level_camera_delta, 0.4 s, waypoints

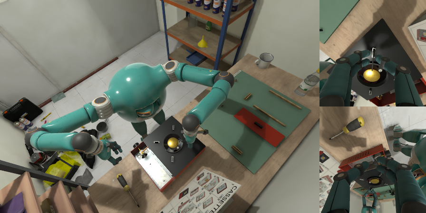R -305 771 241, 25 96 7, -33 2 95, 17, tips 0 -18 145, 12 17 147, -12 16 146. L 48 845 325, 1 100 7, -5 7 -100, 11, tips 0 15 145, 12 -14 146, -12 -14 147. Base. Camera 972, -11 83 54, 99 13 0

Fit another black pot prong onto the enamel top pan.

R500500500500500500501t500500500i500501500m500501500 L500485500500500500499t500500500i500501500m500501500 B500500500
